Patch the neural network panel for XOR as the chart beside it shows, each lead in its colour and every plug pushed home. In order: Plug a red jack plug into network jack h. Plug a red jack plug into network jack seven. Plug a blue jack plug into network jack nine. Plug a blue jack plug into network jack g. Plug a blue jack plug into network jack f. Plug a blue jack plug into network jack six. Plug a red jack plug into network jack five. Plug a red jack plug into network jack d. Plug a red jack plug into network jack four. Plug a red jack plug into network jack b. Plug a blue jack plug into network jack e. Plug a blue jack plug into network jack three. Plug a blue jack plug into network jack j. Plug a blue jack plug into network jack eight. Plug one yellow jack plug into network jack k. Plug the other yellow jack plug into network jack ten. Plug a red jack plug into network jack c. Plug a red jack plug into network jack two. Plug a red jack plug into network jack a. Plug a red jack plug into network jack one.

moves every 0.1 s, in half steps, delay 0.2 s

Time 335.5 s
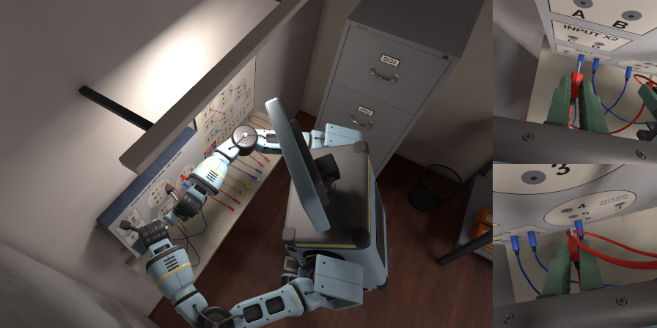C557 R425796378454587520554509584011e496737428 L410775347463590524554500584011e478734273

R494512502499498498500
R487526506498498497500
R486538507498498497500
R486542507498498497500
R489540505
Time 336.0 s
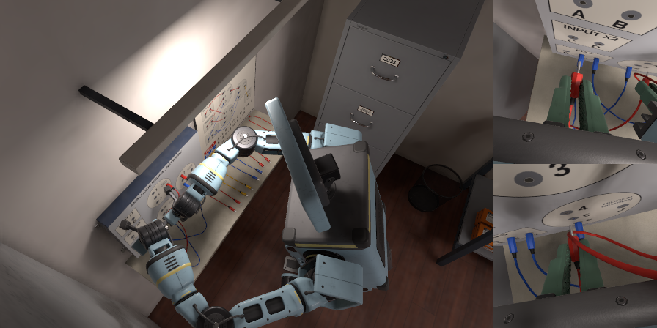C557 R423799379455587519553509584011e496738428 L410775347463590524554500584011e478734273

R493532505
R493518505
R490506507
R490500507
R491500504
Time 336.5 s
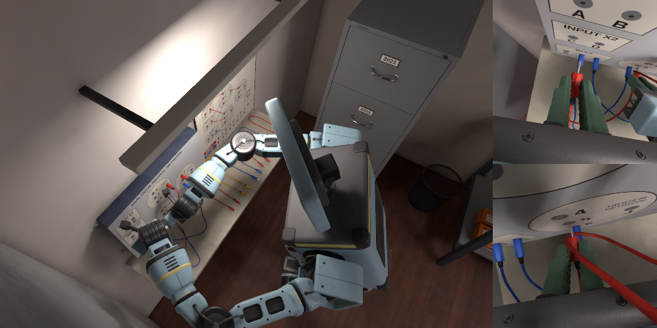C557 R420807380456588518553509585011e496744427 L410775347463590524554500584011e478734273

R493500505
hold
hold
R490500507
R484500511
R479500515
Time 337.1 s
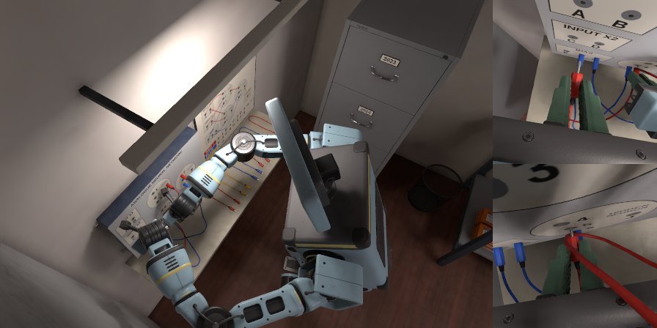C557 R419807381456588518552509585011e496744426 L410775347463590524554500584011e478734273

R477500516
R477500516
R480500514
R487500509
R493500505
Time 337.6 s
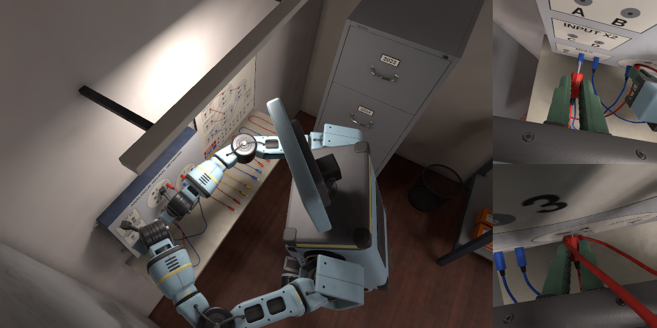C557 R418807381458589517553509585011e496745425 L411775346462589524554500584011e478734273

R495500503
hold
hold
R497500502
R500500500500500500500
R498500501
